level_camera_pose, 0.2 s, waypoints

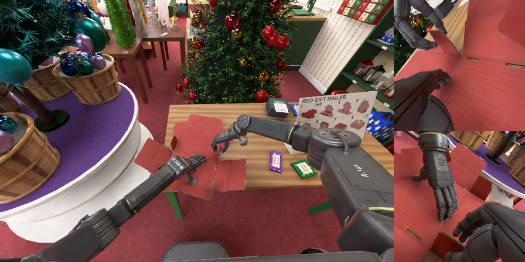R 113 623 413, -2 99 -17, -98 2 21, 24, tips 12 21 105, 18 58 105, 4 57 105, -10 57 102, -23 60 91. L -2 689 335, 2 100 1, -62 2 -79, 81, tips 13 31 89, 18 -110 90, 3 -111 91, -11 -111 87, -26 -105 71. Base. Head -3 49. Camera 689, 0 75 66, 100 0 0
R528656353498599483402502521024t500500500i500500500m500500500r500500500l500500500 L500672334502600501438502421081t500500500i500500500m500500500r500500500l500500500 B500500500 E500500

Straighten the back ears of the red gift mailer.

R528655352493589455402503522025i500501500r500499499 L500672334502600501438502422081i500500501
